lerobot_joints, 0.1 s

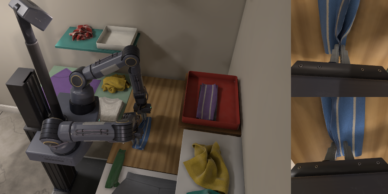R joints -7 86 32 95 -94 54 17, 393 70 764, 11 -1 -99, 99 -10 11, 20. L joints -4 62 -29 112 -88 -7 -14, 413 271 772, 11 -1 -99, -99 6 -12, 4. Torso joints 595. Base. Camera 647 -918 2154, -13 70 -70, 99 16 -2
{"right_j1.pos": -6.6, "right_j2.pos": 86.5, "right_j3.pos": 32.3, "right_j4.pos": 94.5, "right_j5.pos": -93.9, "right_j6.pos": 53.8, "right_j7.pos": 16.9, "right_grip.pos": 18, "left_j1.pos": -4.3, "left_j2.pos": 61.8, "left_j3.pos": -29.4, "left_j4.pos": 111.6, "left_j5.pos": -88.4, "left_j6.pos": -7.4, "left_j7.pos": -13.7, "left_grip.pos": 4, "t1.pos": 594.7, "forward.pos": 0.0, "left.pos": 0.0, "turn_left.pos": 0.0}

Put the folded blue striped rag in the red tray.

{"right_j1.pos": -6.5, "right_j2.pos": 86.5, "right_j3.pos": 32.2, "right_j4.pos": 94.2, "right_j5.pos": -93.9, "right_j6.pos": 53.8, "right_j7.pos": 16.7, "right_grip.pos": 15, "left_j1.pos": -4.2, "left_j2.pos": 62.0, "left_j3.pos": -29.4, "left_j4.pos": 111.4, "left_j5.pos": -89.0, "left_j6.pos": -7.5, "left_j7.pos": -13.2, "left_grip.pos": 4, "t1.pos": 594.5, "forward.pos": 0.2, "left.pos": 0.0, "turn_left.pos": 0.0}
